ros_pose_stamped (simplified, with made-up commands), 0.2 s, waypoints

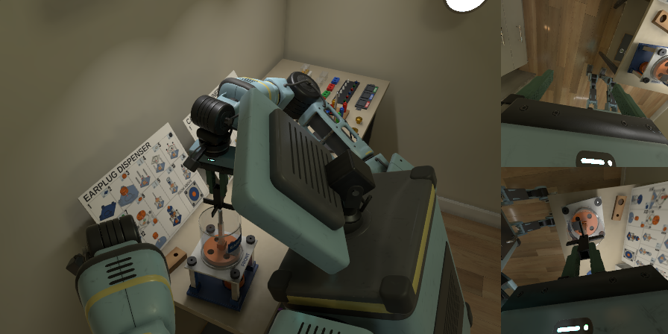R 426 -63 370, -1 0 -100, 99 11 -1, 18. L 398 291 356, 0 -1 -100, 0 -100 1, 110. Base. Camera 41 583 1048, 33 -70 -63, -91 -43 1
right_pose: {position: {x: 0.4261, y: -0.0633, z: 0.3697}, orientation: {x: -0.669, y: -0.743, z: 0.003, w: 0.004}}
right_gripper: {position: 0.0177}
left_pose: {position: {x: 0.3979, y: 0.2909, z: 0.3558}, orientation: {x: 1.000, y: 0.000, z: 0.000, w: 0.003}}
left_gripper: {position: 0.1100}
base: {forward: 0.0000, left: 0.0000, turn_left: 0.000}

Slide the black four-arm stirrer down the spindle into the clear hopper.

right_pose: {position: {x: 0.4251, y: -0.0636, z: 0.3617}, orientation: {x: -0.669, y: -0.743, z: 0.005, w: -0.002}}
right_gripper: {position: 0.0093}
left_pose: {position: {x: 0.3978, y: 0.2911, z: 0.3558}, orientation: {x: 1.000, y: 0.001, z: 0.000, w: 0.004}}
base: {forward: 0.0001, left: 0.0002, turn_left: 0.000}
